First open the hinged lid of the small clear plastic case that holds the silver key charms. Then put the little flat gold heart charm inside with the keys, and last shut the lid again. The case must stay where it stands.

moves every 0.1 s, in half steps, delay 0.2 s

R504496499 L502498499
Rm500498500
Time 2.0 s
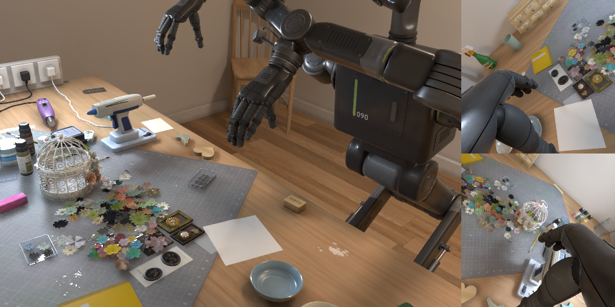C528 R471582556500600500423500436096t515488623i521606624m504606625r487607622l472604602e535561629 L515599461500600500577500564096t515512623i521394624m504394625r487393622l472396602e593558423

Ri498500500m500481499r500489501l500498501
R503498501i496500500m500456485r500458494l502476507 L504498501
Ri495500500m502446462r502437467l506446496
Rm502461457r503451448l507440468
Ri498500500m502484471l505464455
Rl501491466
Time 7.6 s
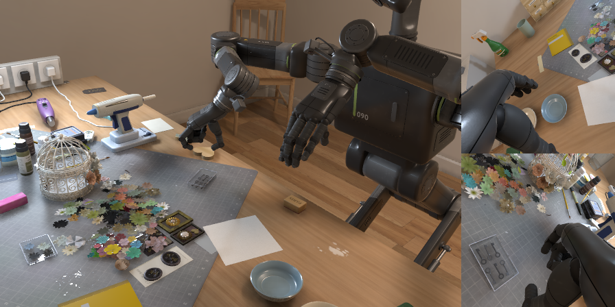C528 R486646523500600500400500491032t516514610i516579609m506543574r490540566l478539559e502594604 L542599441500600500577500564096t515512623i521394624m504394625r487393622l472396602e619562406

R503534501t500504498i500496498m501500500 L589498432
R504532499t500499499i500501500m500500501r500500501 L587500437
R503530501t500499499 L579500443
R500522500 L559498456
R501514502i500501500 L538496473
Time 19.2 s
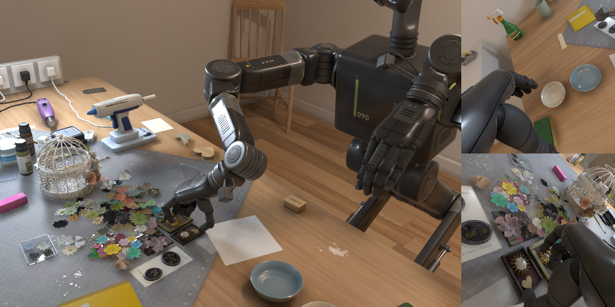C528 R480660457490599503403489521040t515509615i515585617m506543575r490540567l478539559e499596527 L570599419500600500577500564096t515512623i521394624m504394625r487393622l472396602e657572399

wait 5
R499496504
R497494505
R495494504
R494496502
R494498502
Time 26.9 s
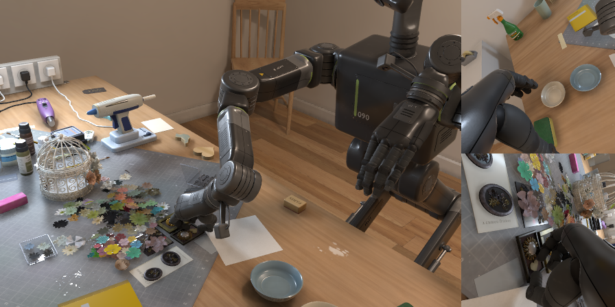C528 R484663458507592540401500517007t517531606i518563607m506543574r490540566l479539560e509598512 L570599419500600500577500564096t515512623i521394624m504394625r487393622l472396602e657572399

R501504504501500497500
Rt502500502
hold
hold
R499504504499502498500
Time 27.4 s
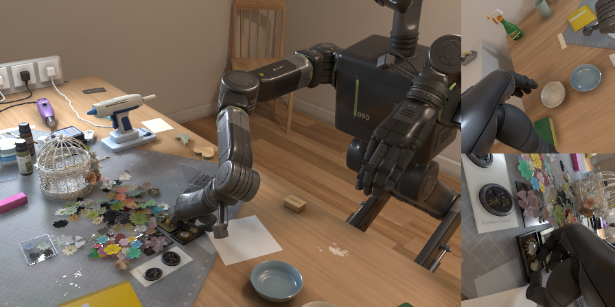C528 R485663458508591540402502517006t517532606i518563607m506543574r490540566l479539560e509598512 L570599419500600500577500564096t515512623i521394624m504394625r487393622l472396602e657572399

hold
hold
Rt502499501
hold
hold
R499504504501502497500
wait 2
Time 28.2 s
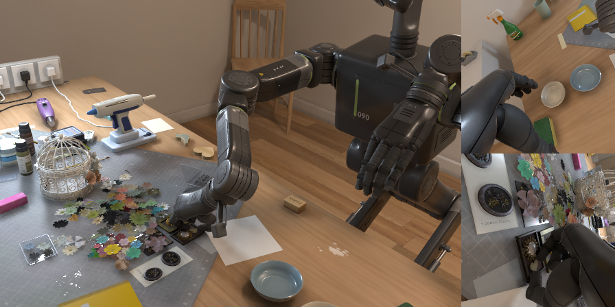C528 R484663458510592539402503518007t517531606i518563607m506543574r490540566l479539560e509598512 L570599419500600500577500564096t515512623i521394624m504394625r487393622l472396602e657572399

R501504504500500500500
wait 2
Rt501503501i500498501
Rt500505500i500496500
Ri500495500
hold
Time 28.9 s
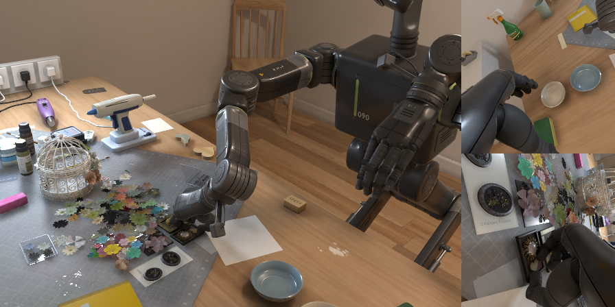C528 R485663458511591539402504519005t517532607i518562608m506543574r490540566l479539560e509598512 L570599419500600500577500564096t515512623i521394624m504394625r487393622l472396602e657572399

Rt500499499i500499500r500500499
R501504504t501502497i501497498m500500498r500500498l500501498
Rt501505496i501495497m500500497r500500497l501500497
R501504504m500500497r500500497l501500497
R503504503t500506497i501495498m500500497r500500497l501500497
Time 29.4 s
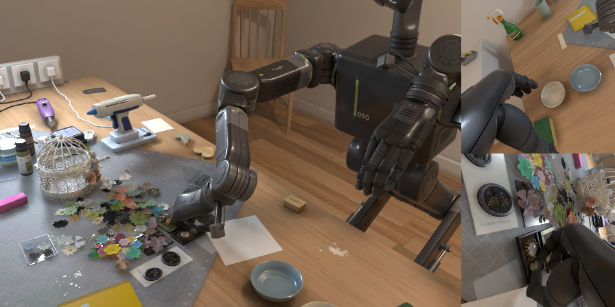C528 R484663458511591539402503519003t518533606i518560607m506543573r490540565l479539558e509598512 L570599419500600500577500564096t515512623i521394624m504394625r487393622l472396602e657572399

R503506503m500500497r500500497
Rm500500497r500500497l500500498
Ri501494498m500500497r500500497l500500498
hold
Rm500500497r500501497l500501498
hold
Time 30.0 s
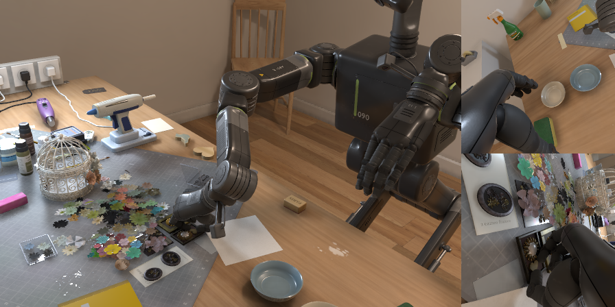C528 R484663458510591539402503519003t517533606i518560607m506543567r491540559l479539554e509599512 L570599419500600500577500564096t515512623i521394624m504394625r487393622l472396602e657572399

hold
R501498502m500501498r499501499l500501499
R501496502
R501492502
R501484504499500498500t501506498m500501499r500502499l500501499
R501478504
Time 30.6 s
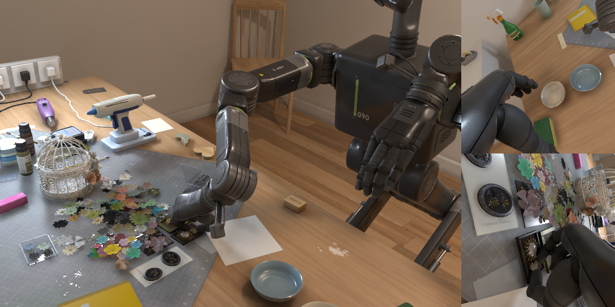C528 R484663458511591539402503519004t517533606i518560608m506544563r490541557l478541551e509598512 L570599419500600500577500564096t515512623i521394624m504394625r487393622l472396602e657572399

R501474504
R506472511500494500500
R510468520500486500500
R518474536501476497500
R523484547501468497500e463470556
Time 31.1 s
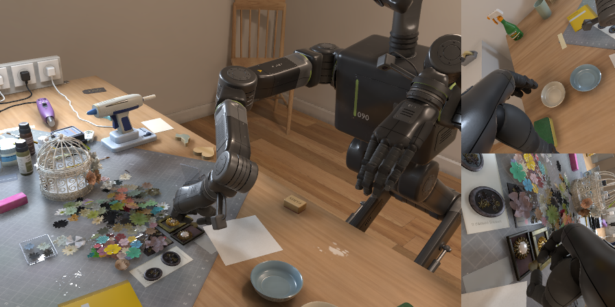C528 R485658459510591540401504516004t518533606i518560608m506545562r490543556l478542551e508596513 L570599419500600500577500564096t515512623i521394624m504394625r487393622l472396602e657572399

R528490556501462496500e463464562
R531492557503460495500e468464563
R531492557503460495500
R528494556503462497500
R528492556501462497500
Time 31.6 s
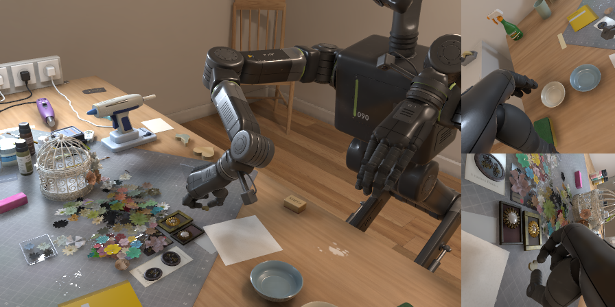C528 R491655471500591542401506487004t518533607i518560608m506545562r490543556l478542551e499588527 L570599419500600500577500564096t515512623i521394624m504394625r487393622l472396602e657572399

R529494558501462497500
R529494558501460496500
R529492558503460495500
R528492556503462495500
R531492557503462497500
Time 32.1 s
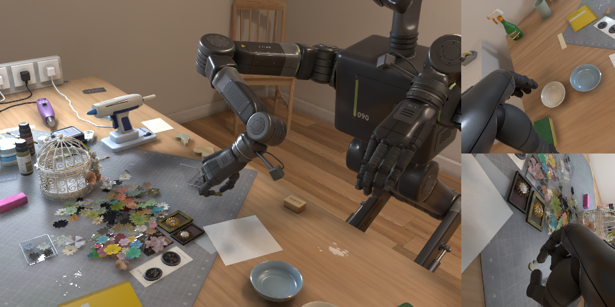C528 R497653484488590541411509456004t518533607i518560608m506545562r490543556l478542551e494583543 L570599419500600500577500564096t515512623i521394624m504394625r487393622l472396602e657572399

R529494558501462497500
R529494558501460497500
R529494558501462496500e498504580
R531494557501460496500e502508585
R529492558501462497500
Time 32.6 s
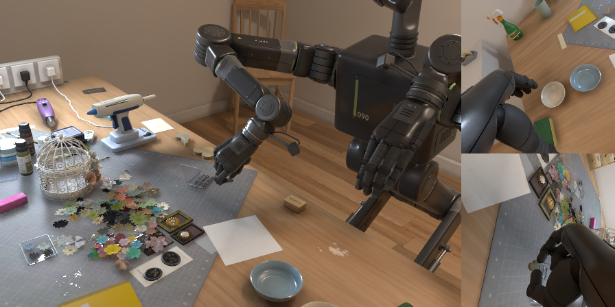C528 R504652498477590537430511429004t518533607i518560608m506545562r490543556l478542551e491581560 L570599419500600500577500564096t515512623i521394624m504394625r487393622l472396602e657572399

R525494557503462497500
R507496548501468497500
R484502536501476497500
R453506523
R431512514
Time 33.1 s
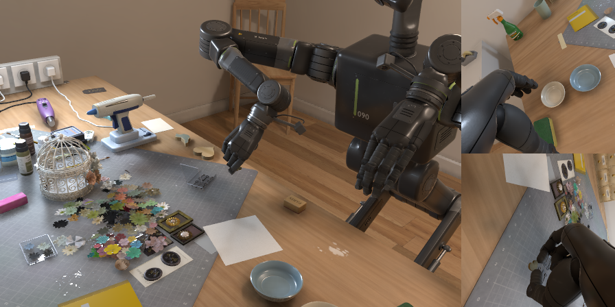C528 R508651510469590529455513412004t518533607i518560608m506545562r490543556l478542551e493583581 L570599419500600500577500564096t515512623i521394624m504394625r487393622l472396602e657572399

R416514508500500500500
R420514507
R437510506
R457506503
R480502502
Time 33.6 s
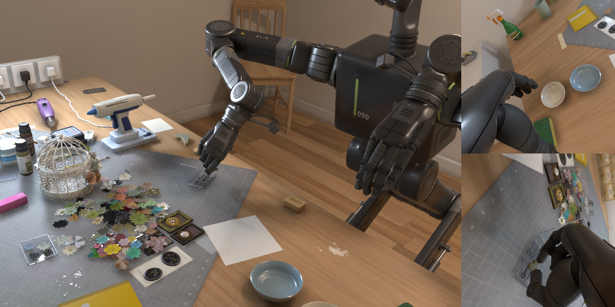C528 R491654513469590529458514410004t518533607i518560608m506545562r490543556l478542551e497585594 L570599419500600500577500564096t515512623i521394624m504394625r487393622l472396602e657572399

R492498501
hold
hold
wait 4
R502498499
hold
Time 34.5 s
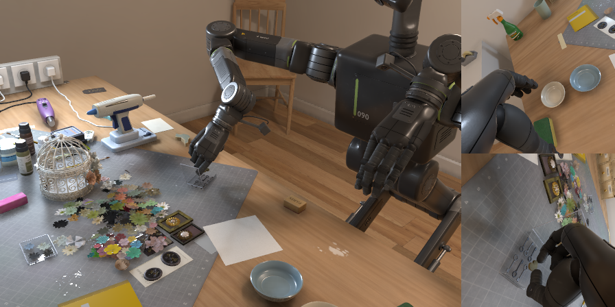C528 R487655513468590529458514410004t518533607i518560608m506545562r490543556l478542551e498586596 L570599419500600500577500564096t515512623i521394624m504394625r487393622l472396602e657572399

hold
R503498501
hold
R503500501
R501504502
R501508504
R501510502
R503510501t501505498i501494496
R503512501
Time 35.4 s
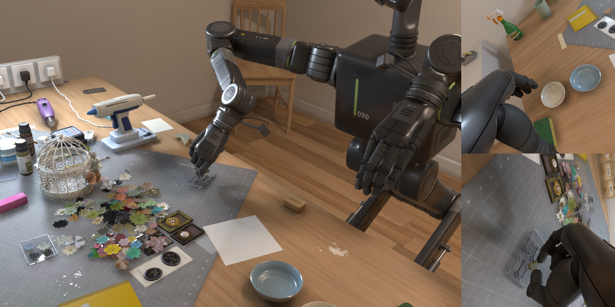C528 R487656513468590529458514410004t518533607i518560608m506545562r490543556l478542551e498586596 L570599419500600500577500564096t515512623i521394624m504394625r487393622l472396602e657572399

R503512501
R501510502
R500508500
R503510501
R503510501
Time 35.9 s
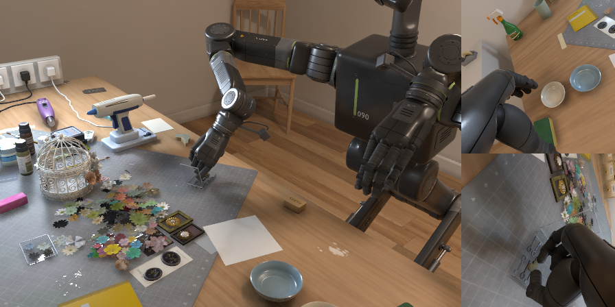C528 R487659513468590529458514410004t518533607i518559607m506545562r490543556l478542551e497587595 L570599419500600500577500564096t515512623i521394624m504394625r487393622l472396602e657572399

R503506501
R500502500
hold
hold
hold
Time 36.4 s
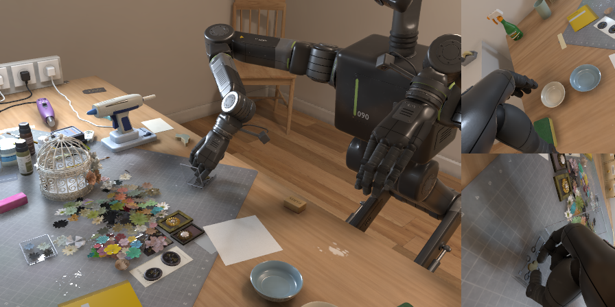C528 R487662513468590529458514410004t518533607i518559607m506545562r490543556l478542551e497588595 L570599419500600500577500564096t515512623i521394624m504394625r487393622l472396602e657572399

Rt500503499i500497499
Rt500501500i500499500
R503494501t500499500i500501500
R503488501t500498500i500502500
R503478503
R501472504t500500499i500502500m500499505r500498504l500498504
R501470504m500498507l500499503
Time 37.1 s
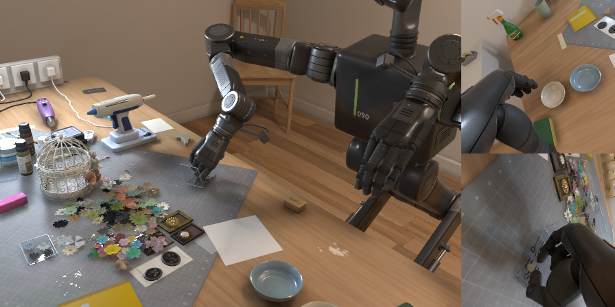C528 R487661513468590529458514410006t518532607i518560607m506545562r490543556l478542551e497588595 L570599419500600500577500564096t515512623i521394624m504394625r487393622l472396602e657572399

R503474503i500501501m500498507r500498506l501498506
R503480501m500500506r500500504l500499503e501486504
Rm500500505r500500504l500500503
Rl500500502
R503496501r500500502
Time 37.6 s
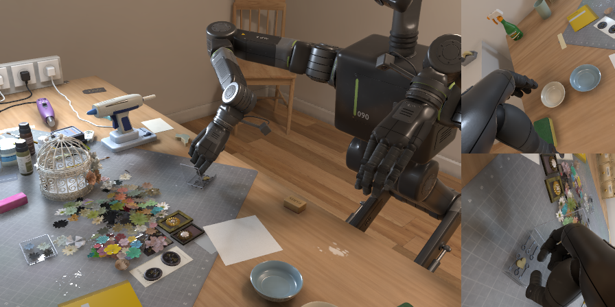C528 R487655514468590529458514410006t518532606i518562608m506543571r490541562l478540556e498586597 L570599419500600500577500564096t515512623i521394624m504394625r487393622l472396602e657572399

Rr500500502l501500501
R501496502t500497500i499503500l501500501
R498486501497504499500t499492500i498508499r500499501
R496470501492512496500t498488501i498513500l500499501
R494450502488522495500t498489502i498511500
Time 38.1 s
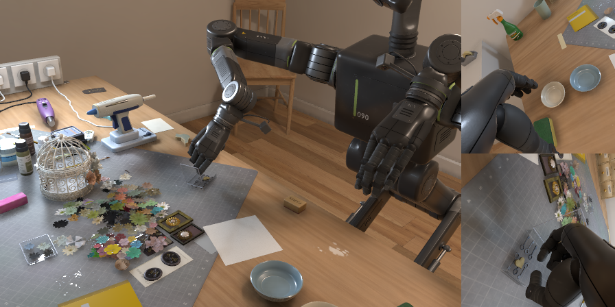C528 R487655514468590529458514410008t518530606i518564608m506543574r490541566l479540559e498585597 L570599419500600500577500564096t515512623i521394624m504394625r487393622l472396602e657572399

R490440501486528494500t498493500i499506500
R484444488483532493500
R477456480483534493500t501499499
R474466472483534493500
R471470469485532492500
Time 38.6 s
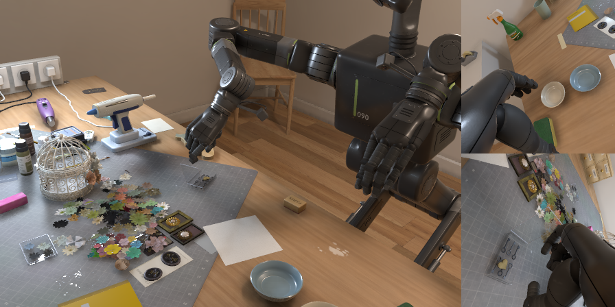C528 R485644513477594525443508418027t515517607i516576608m506543574r490540566l479539560e500583599 L570599419500600500577500564096t515512623i521394624m504394625r487393622l472396602e657572399

R470474465483532493500
R468478460483534493500
R465484450483534493500e484486449
R460490439483532493500e482484438
R458496434483532493500
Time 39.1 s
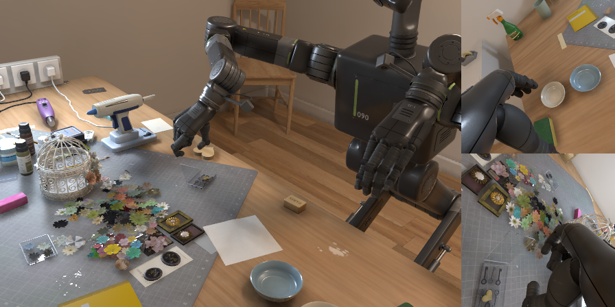C528 R478638505490598516423502437027t516517607i516576608m506543574r490540566l479539560e497581592 L570599419500600500577500564096t515512623i521394624m504394625r487393622l472396602e657572399

R458500434483532493500
R460504435486528494500
R465510442488524495500
R476518457491514499500
R487522473
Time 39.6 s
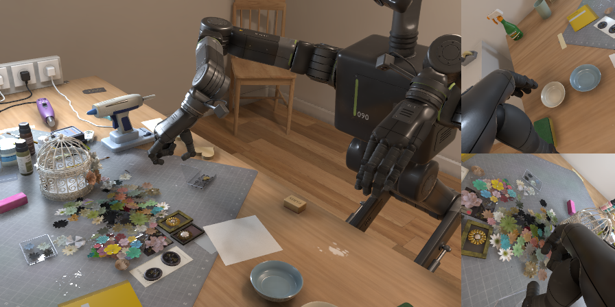C528 R468638489499600504409501459027t516517607i516576608m506543574r490540566l479539560e493579577 L570599419500600500577500564096t515512623i521394624m504394625r487393622l472396602e657572399

R496528489
R500532500
R502528508
R506520511
R506508513
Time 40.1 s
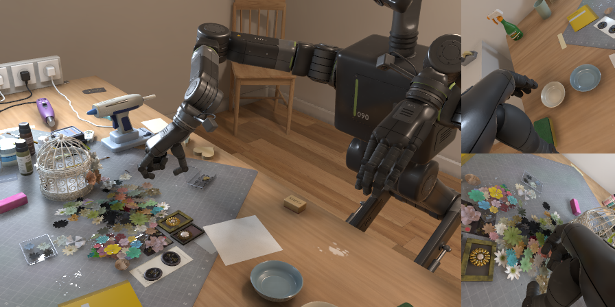C528 R465644482500600500406500465027t516517607i516576608m506543574r490540566l479539560e492582570 L570599419500600500577500564096t515512623i521394624m504394625r487393622l472396602e657572399

R509500516
R513490527
R518484538
R521484546
R523488547
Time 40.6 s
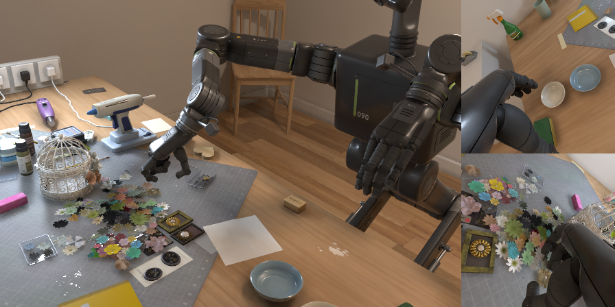C528 R466646485500600500406500465027t516517607i516576608m506543574r490540566l479539560e492583573 L570599419500600500577500564096t515512623i521394624m504394625r487393622l472396602e657572399

R521496546
R520500542
R520506542
R523510545
R523518545e512506538
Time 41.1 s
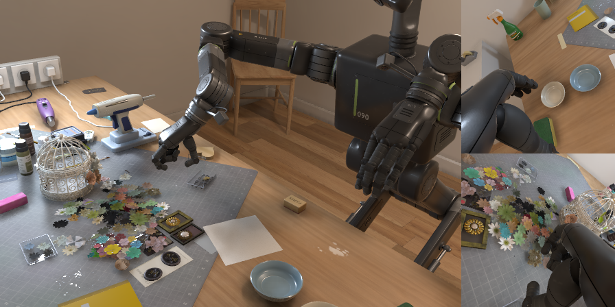C528 R471645496500600500406500465027t516517607i516576608m506543574r490540566l479539560e494584584 L570599419500600500577500564096t515512623i521394624m504394625r487393622l472396602e657572399

R520524544
R518530538
R517532534
R516532531
R514530529
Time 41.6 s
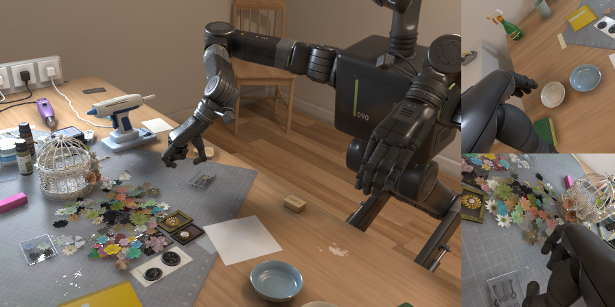C528 R476650507500600500406500465027t516517607i516576608m506543574r490540566l479539560e497586594 L570599419500600500577500564096t515512623i521394624m504394625r487393622l472396602e657572399

R512526525
R511522522
R509514516
R506510513
R504508507
